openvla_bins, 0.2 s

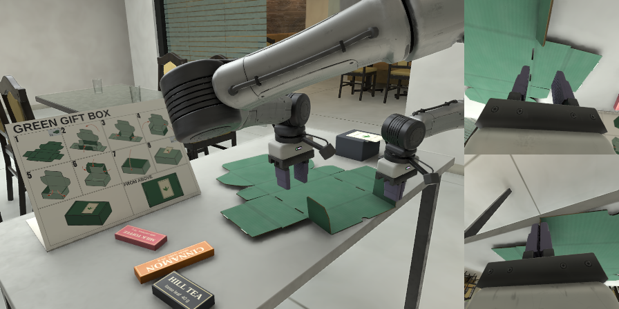R 416 101 941, 6 90 43, -85 27 -46, 2. L 143 59 869, 10 92 37, -85 27 -45, 42. Base. Camera 458, -3 -94 -33

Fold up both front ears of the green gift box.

128 128 128 128 128 128 7 146 137 110 128 129 129 113 128 128 128
